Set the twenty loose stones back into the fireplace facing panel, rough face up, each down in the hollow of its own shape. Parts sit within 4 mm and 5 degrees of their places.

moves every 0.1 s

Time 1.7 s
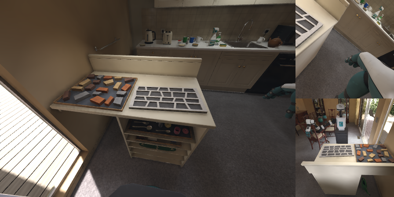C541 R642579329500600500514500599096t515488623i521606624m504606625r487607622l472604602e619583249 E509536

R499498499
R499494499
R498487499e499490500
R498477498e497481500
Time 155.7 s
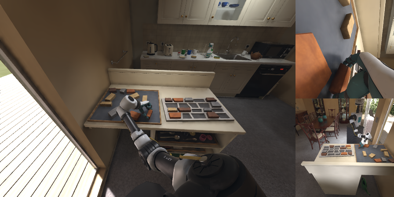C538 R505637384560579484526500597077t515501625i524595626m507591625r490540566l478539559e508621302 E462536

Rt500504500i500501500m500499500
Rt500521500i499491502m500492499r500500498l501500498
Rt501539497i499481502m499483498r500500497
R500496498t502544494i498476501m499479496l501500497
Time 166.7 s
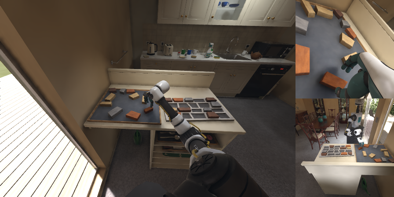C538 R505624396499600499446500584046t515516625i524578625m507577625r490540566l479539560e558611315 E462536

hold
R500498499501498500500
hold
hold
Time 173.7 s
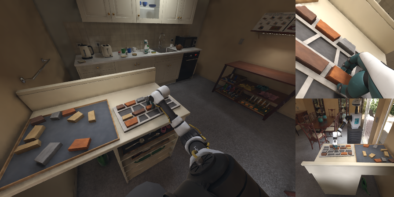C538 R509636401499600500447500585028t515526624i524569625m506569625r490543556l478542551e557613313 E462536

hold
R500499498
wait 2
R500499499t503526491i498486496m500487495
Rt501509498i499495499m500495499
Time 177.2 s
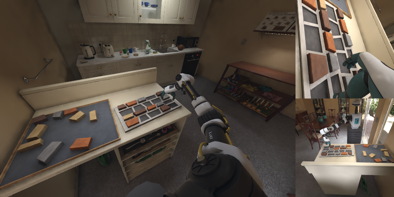C538 R544624414504598520403499524073t515503625i524590625m506590625r490541566l479540559e575588324 E462536

B510501537
B512501546
B515501554
R499498499 B517501562
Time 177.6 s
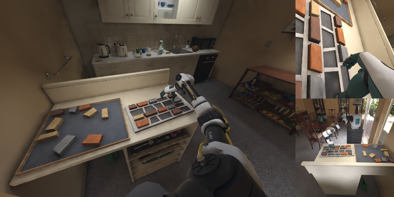C538 R544624414504598520403499524073t515503625i524590625m506590625r490541566l479540559e575588323 E462536

B519502568
B520502574
B521502578
B523503583
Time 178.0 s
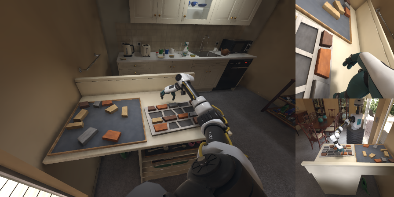C538 R544624414504598520403499524073t515503625i524590625m506590625r490541566l479540559e575588323 E462536

B523503585
B524503586
B523502587
B523502584
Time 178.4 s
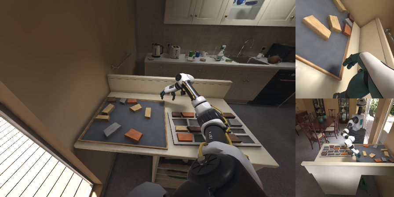C538 R544624414505598520403500524073t515503625i524590625m506590625r490541566l479540559e575588323 E462536

B522502582
B522503579
B520502575
B519502569
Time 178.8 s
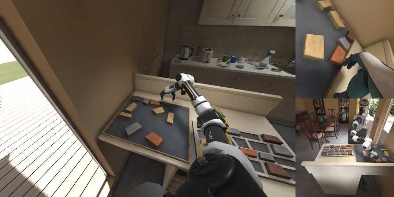C538 R544624414505598520403500524073t515503625i524590625m506590625r490541566l479540559e575588323 E462536

B517501562
B515501554
B512501546
B510501538
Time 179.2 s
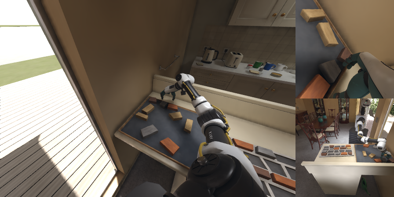C538 R545624414505598520403500524073t515503625i524590625m506590625r490541566l479540559e575587323 E462536

B507501528
B505500518
hold
hold
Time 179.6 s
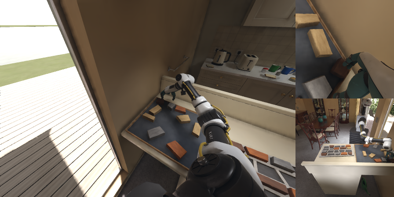C538 R545624414505598520403500524073t515503625i524590625m506591625r490541566l479540559e576587323 E462536

hold
hold
hold
hold
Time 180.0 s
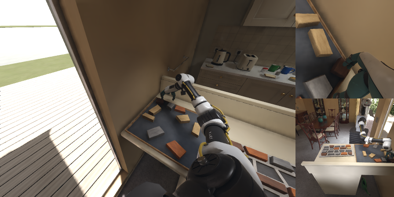C538 R544624414504598520403500524073t515503625i524590625m506591625r490541566l479540559e575588323 E462536

hold
hold
R493500502
R486502507
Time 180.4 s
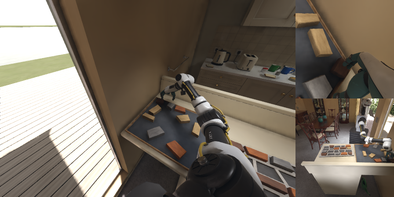C538 R544624415505598520403500524073t515503625i524590625m506590625r490541566l479540559e574588324 E462536

R476503513
R471503516
R471503515
R479504510
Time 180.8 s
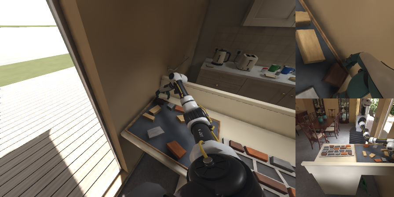C538 R534627421504598520403499524073t515503625i524590625m506591625r490541566l479540559e558590330 E462536

R489509504
R497514500
R500517498
R500517498
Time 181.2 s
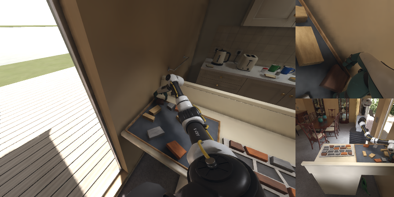C538 R531632423504598520403500524073t515503625i524590625m506591625r490541566l479540559e554591331 E462536

R499514498
R500510498
R500504498
hold
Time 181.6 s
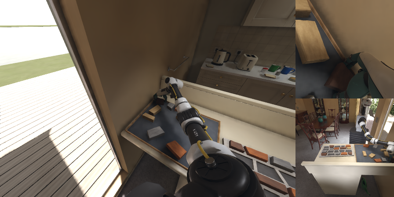C538 R531637422505598520403500524073t515503625i524590625m506591625r490541566l479540559e553592330 E462536

hold
R500498497
hold
hold
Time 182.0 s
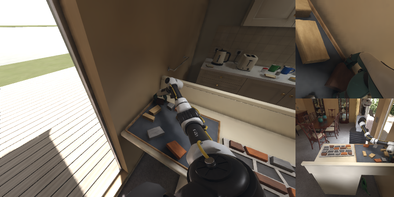C538 R531637422504598520403500524073t515503625i524590625m506591625r490540566l479540559e553592330 E462536

Rt500511500i500488500m500488500
hold
Rt500510500i500494500m500488500
Rt500499500i500501500m500500499
Rt501516498i499493499m500494498r500500498l500500499
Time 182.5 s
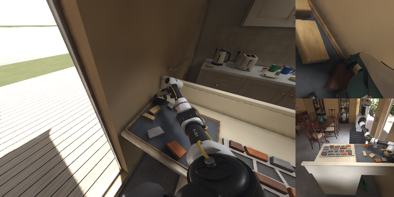C538 R531637422504598520403500524060t515508625i524584626m506581626r490541566l479540559e553592330 E462536

Rt502534494i498483498m500485496r500500497l500500497
Rt504546487i498476496m499478494l501500497
Rr500500497
R499495498t504546486i498474495m499476493r500500497l501501498
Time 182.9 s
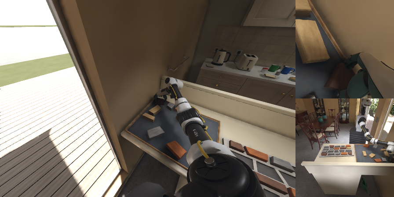C538 R531638422505598520403500524056t515511624i523583625m506581625r490540563l479540556e553592330 E462536

R499491498l500500498
R499482498t503542488i498475496m500478494r500500497l500500498
R500473498t502538490i499479497m500480495l500500498
R501469497500502499500t501533493i499482498m500483496r500500497l500501498
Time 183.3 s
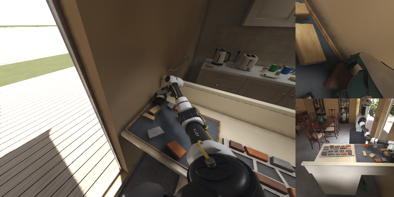C538 R531633422505598520403500524056t515511625i523583625m506581625r490540560l479540554e554591330 E462536

R502473495500505500500t501529495i499484498m500485497l500501498
R504480492500511500500t501526496i499485499m500486498r500501498l500501498
R508486489500519500500t501524497i499486499m500487498
R510491486500526499500t501524497r499501499l500501499
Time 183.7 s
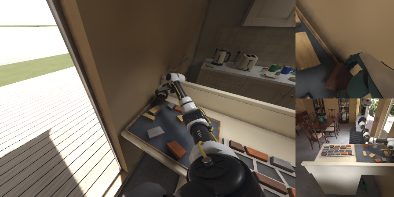C538 R533625420508598519407500537057t515510625i523583626m506580626r490541557l478541552e561593327 E462536

R511494484500531500500t501529495i499485498m500486496r499501499
R511496484500534500500t502537492i499482497m500483495
R512497486500535500500t503542489i499479496m500481494r500501499
R512498487500535500500t503543489r500502499
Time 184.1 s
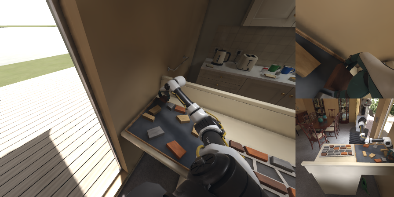C538 R538624415516598514433501574056t515510625i524582625m507580625r490542556l478542551e574596319 E462536

R513498489500535500500t503542489
R513497490500535500500t503540490i498480497
R513497492500535500500t503538491i498481497m499482495
R514498493500535500500t502534493i498483498m499484496
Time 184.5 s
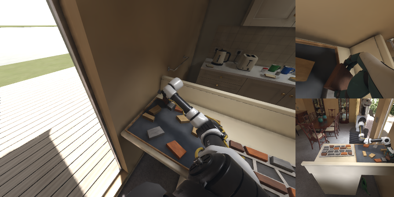C538 R543624411520598505474500597056t515510625i524582625m507580625r490543556l478542551e574600316 E462536

R514498494500535500500t502531494i498485498m499486496
R515498495500536500500t502529495i499486498m499487497
R515498496499535500500t502527495
R515498497499535499500i499486499m500487497
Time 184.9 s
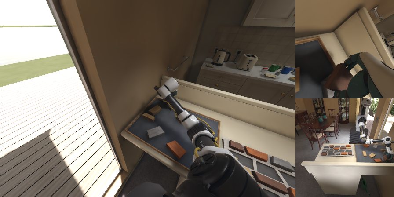C538 R550624409520598496522500598057t515510625i524582625m506580625r490543556l478542551e564605318 E462536

R515498499499535499500t501528496
R515498500499535499500t502532494i499484498m500485496
R515497501499535500500t502535493i499482498m499484496
R515497502500533500500t502536492
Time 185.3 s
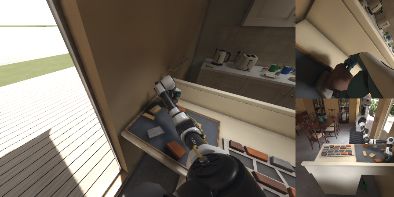C538 R556624409515598486565501576057t515510624i524582626m507580625r490543556l478542551e551604323 E462536

R514497502500530500500i498482497m499483495
R511498501500523499500
R507497500500516499500m500483496
R503498500500509500500t502534493i499483498m500484496
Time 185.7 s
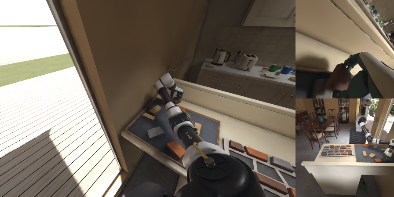C538 R560624410510598482586500550056t515510624i524582625m506580625r490543556l478542551e542598329 E462536

R501497499
Rt502533494i499484498m499485496
hold
Rt502532494
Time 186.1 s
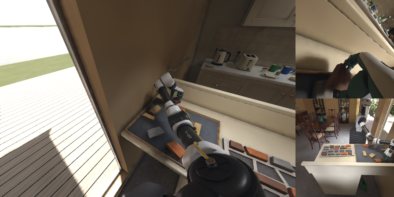C538 R561624411509598481588501548057t515510624i524582625m506580625r490543556l478542551e542597330 E462536

Rt502531494
B499501495
B499502485
B498504473
B496505462
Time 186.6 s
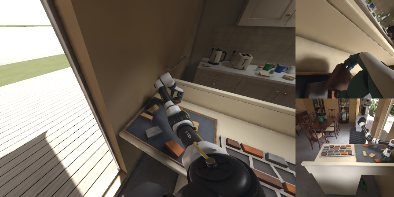C538 R561624410509598481588501548057t515510624i524582625m506580625r490543556l478542551e542597329 E462536

B495506453
B495508444
B494509435
B493510427
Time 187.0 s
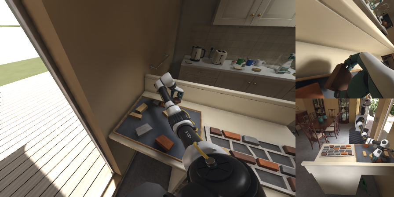C538 R561624410509598481588501548057t515510624i524582625m506580625r490543556l478542551e542597329 E462536

B493511422
B493512419
B492512417
B492512416
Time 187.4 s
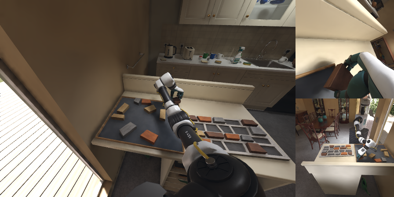C538 R561624411509598481588501548057t515510624i524582625m506580625r490543556l478542551e542597329 E462536

B493512417
B493512418
B493511421
B493510428
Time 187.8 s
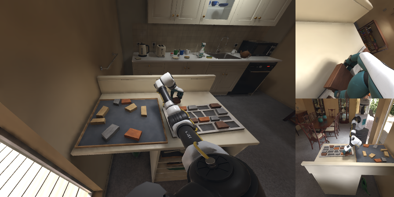C538 R561624411509598481588501548057t515510624i524582625m506580625r490543556l478542551e541597330 E462536

R500497498500500499500 B494509434
B495508442
B496507450
B496506460
